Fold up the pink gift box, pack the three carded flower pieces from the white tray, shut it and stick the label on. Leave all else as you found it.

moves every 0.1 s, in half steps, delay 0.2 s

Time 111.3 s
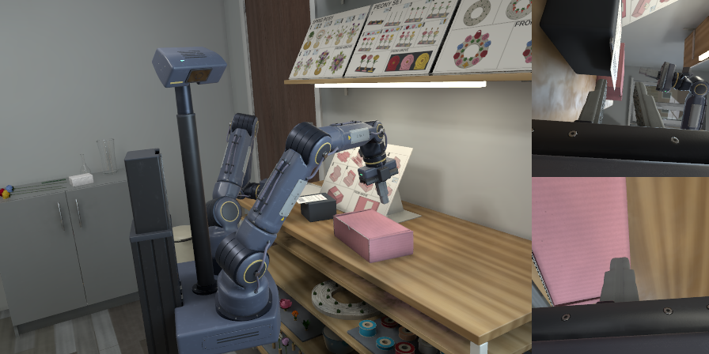C514 R584611586520598506594479528000e522549522 L513627668587502450501400498031e476557666

hold
hold
hold
hold
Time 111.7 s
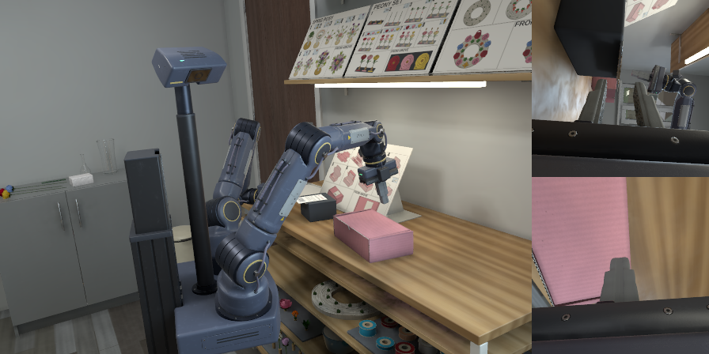C514 R584611586520598506594479528000e522549523 L512627668587499450499400500031e476557667

R497498497
hold
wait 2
L515498487e492492496
L533498479e485486492
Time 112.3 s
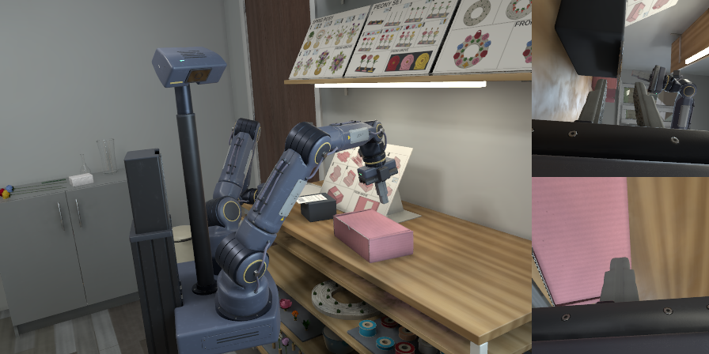C514 R584611586520598506594479528000e522549522 L512627668587499450500400500031e476557667

L540498474e482486491
L537498477e485490492
L520498485e490494495
hold
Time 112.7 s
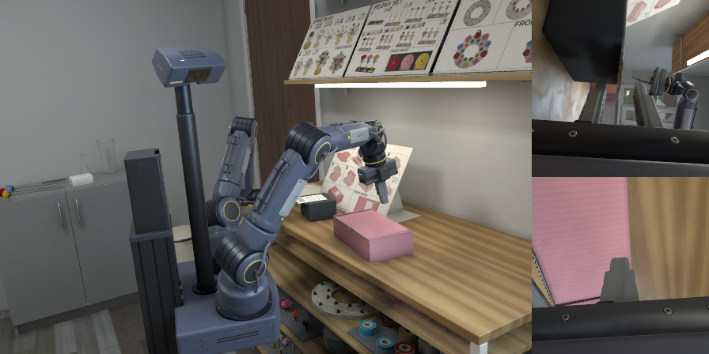C514 R584611586520598506594479528000e522549522 L521627664587499450499400500031e473555665

hold
hold
L499498498500500500470
hold
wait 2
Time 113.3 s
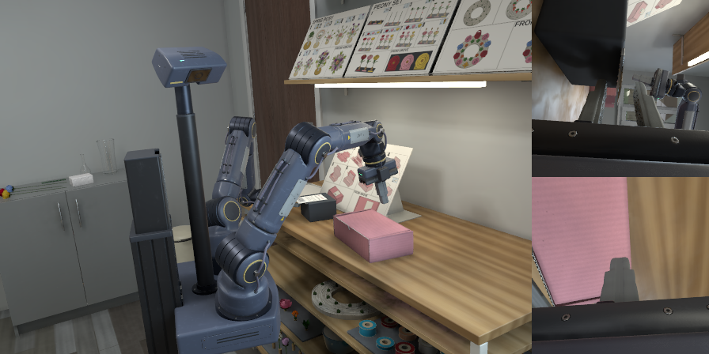C514 R584611586520598506594479528000e522549522 L521627663587499450500400500031e472554665

hold
hold
L490494495
L474486492
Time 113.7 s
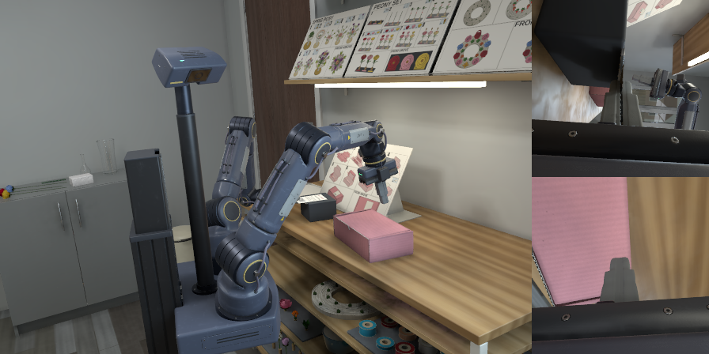C514 R584611586520598506594479528000e522549522 L521627663587499450500400500000e472554665

L465472490
L469454489
L495448466
L535454427500498500500
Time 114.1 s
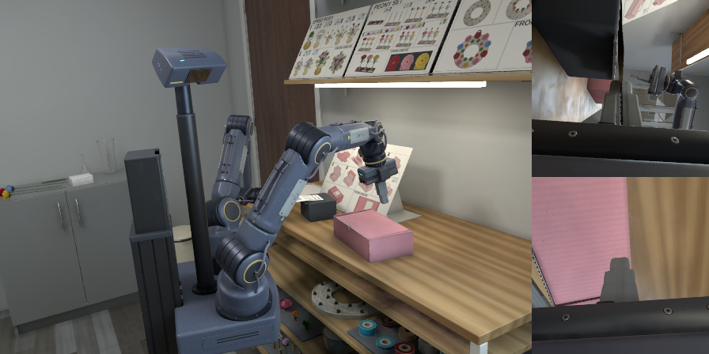C514 R584611586520598506594479528000e522549522 L515622662587499451500400500000e466550661

L565466398
L577474388500496500500
L579478390
L579478388502496499500
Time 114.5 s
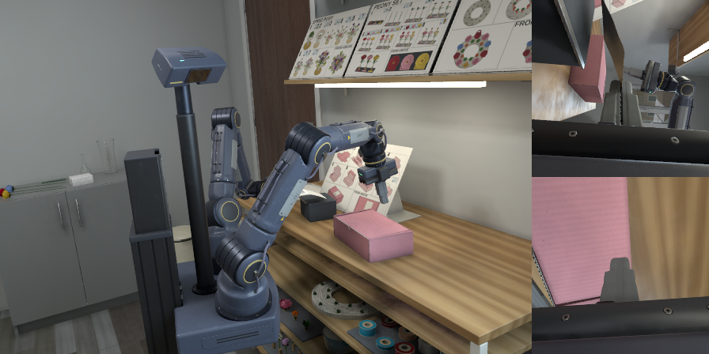C514 R584611586520598506594479528000e522549522 L527614643588499452499400501000e456542649

L575484389502496499500
L574490385500496500500
L573502383500496500500
L571514378501496502500
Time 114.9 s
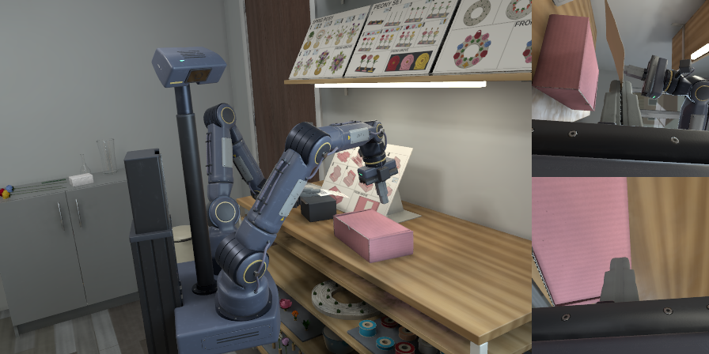C514 R584611586520598506594479528000e522549522 L544611619589499454499400500000e458541646

L566526381
L565532384500496500500e630522442
L558532395
L546528411
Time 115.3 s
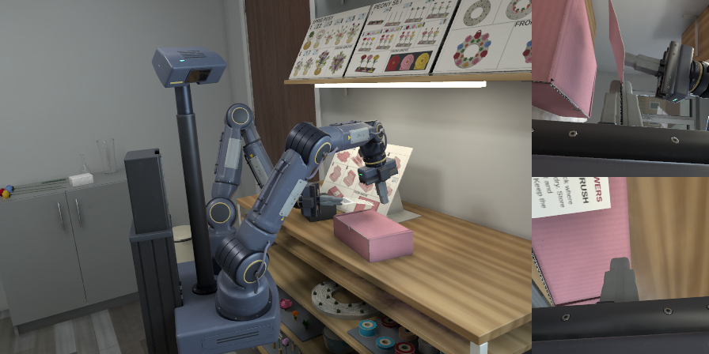C514 R584611586520598506594479528000e522549522 L559615594590500456500400501000e481544638

L529518442
L512508473
hold
L500500500
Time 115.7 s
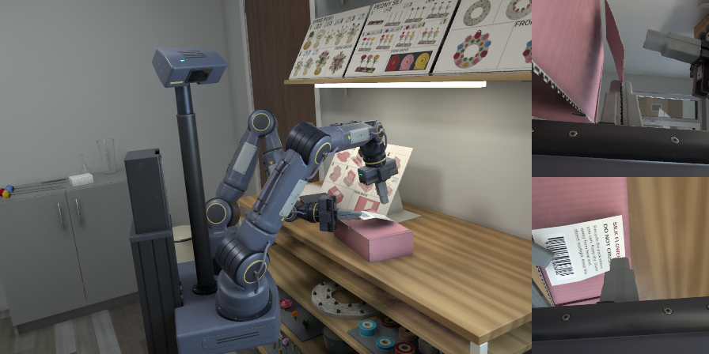C514 R584611586520598506594479528000e522549522 L566619580590499457500400500000e494547629

hold
R500514500 L500504500
R504540499 L497510499
R504560499 L497512499
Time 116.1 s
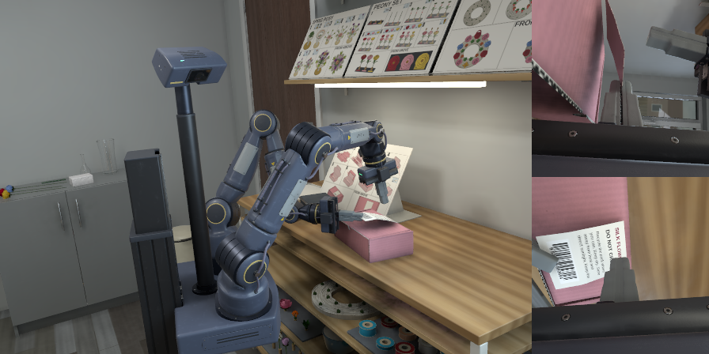C514 R584612586520598506594479528000e522549522 L566620580590499457500400500000e494548629

R501564497 L497508499
R499552498
R499536498
R498518501
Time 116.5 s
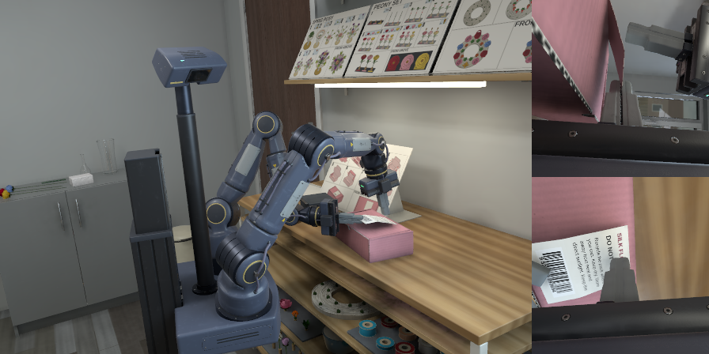C514 R585624585520598506594479528000e525551523 L566622580590499457500400500000e497549628

R498506501
L497498499
hold
hold
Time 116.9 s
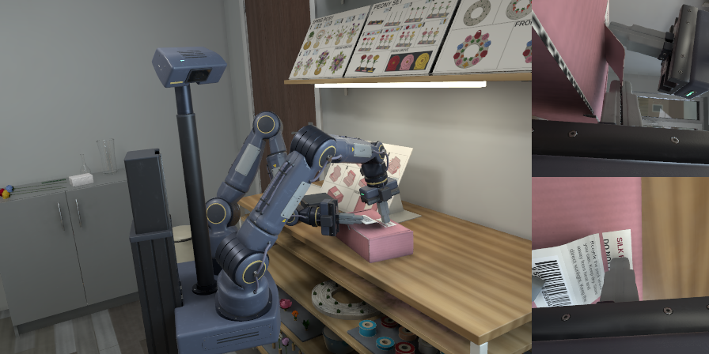C514 R585627586520598506594479528000e525551523 L566622580590500457500400500000e497549628

L497498499500500500513
hold
hold
hold
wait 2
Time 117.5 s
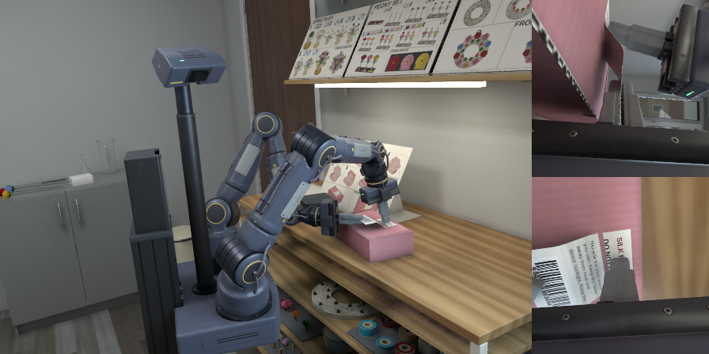C514 R585627586520598506594479528000e525551523 L566622580590500457500400500013e496549628

L486498496
L465498490
L461498490499502498500e500500506
L474498492
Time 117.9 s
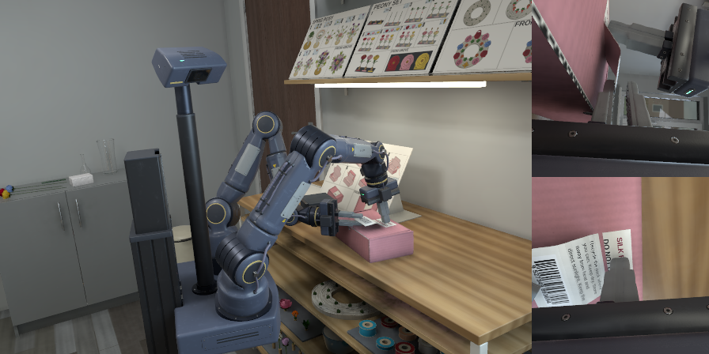C514 R585627586520598506594479528000e525551523 L563622579591500458500400500014e496548628

hold
hold
L498500501
L498500501
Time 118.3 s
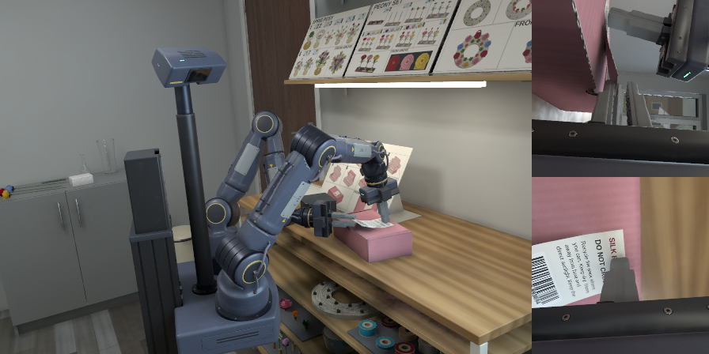C514 R585627586520598506594479528000e525551523 L560622578590499456499400501013e496549629

hold
L487498494500506500500
L467500483501514502500
L453500478503520501500
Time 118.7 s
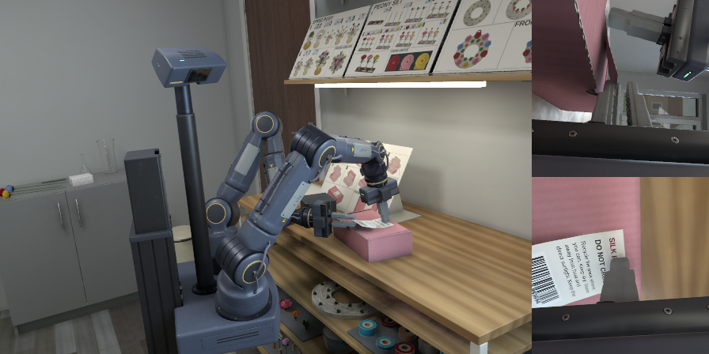C514 R585627586520598506594479528000e525551523 L559622578589499455499400501013e496549629

L448500475502522499500
L467508483500518500500
L503522495
L525530505
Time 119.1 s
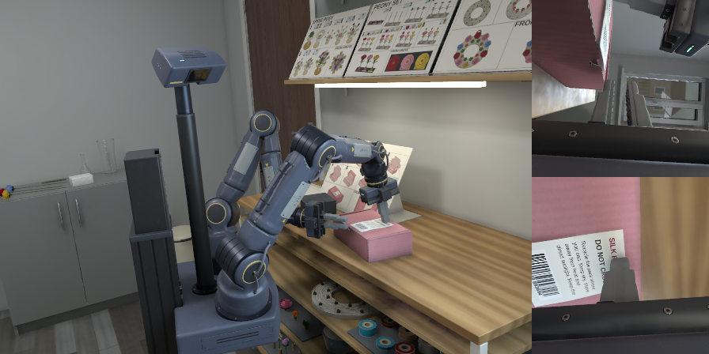C514 R585627586520598506594479528000e525551523 L550623574582500443500400500013e495548631

L523526507
L517514507
L512504504
hold
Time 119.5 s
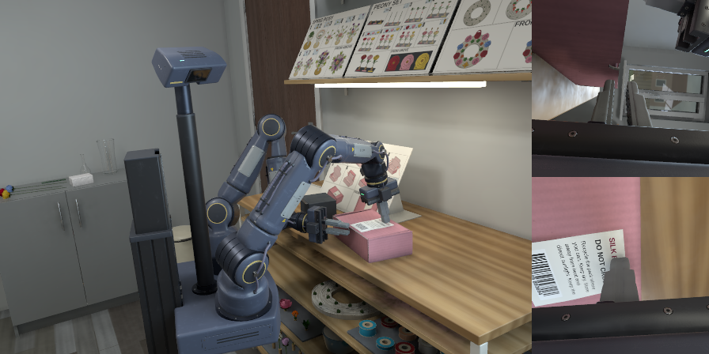C514 R585627586520598506594479528000e525551523 L554628575582500442500400500013e501553631

L503500501
hold
hold
L500498500
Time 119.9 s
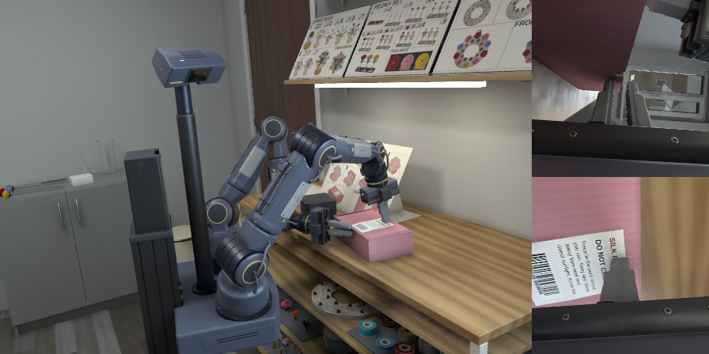C514 R585627586520598506594479528000e525551523 L555628575581500442500400500013e502553631

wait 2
R495502497
R488504496
R477504493
R465506488
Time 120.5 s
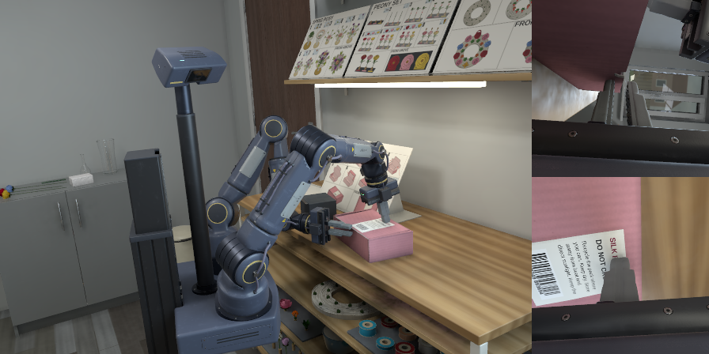C514 R585627585521598507593478528000e525551523 L555628575581501442500400500013e502553631

R458506487
R455506485
R456506487
R456506487
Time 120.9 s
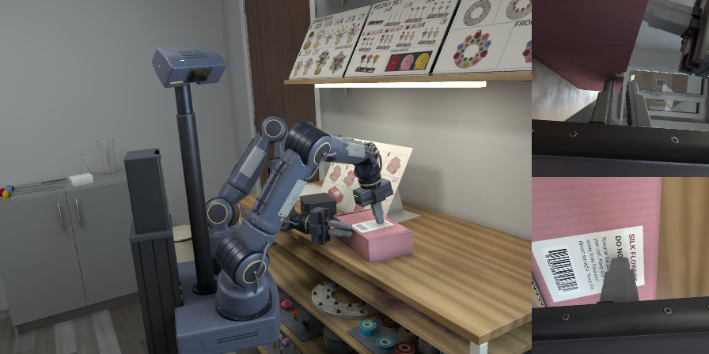C514 R578627583521597507593478528000e520548519 L555628575581500442500400500013e502553631

R454508488
R454508488
R454508488
R456508487
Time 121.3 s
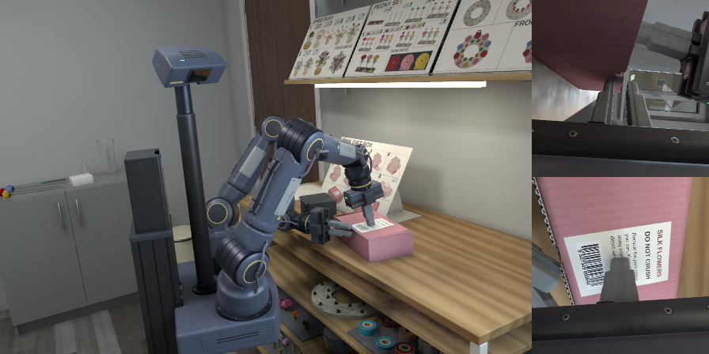C514 R570627581522597507593477528000e516545516 L555628575581500442500400500013e502553631

R463508489
hold
hold
hold
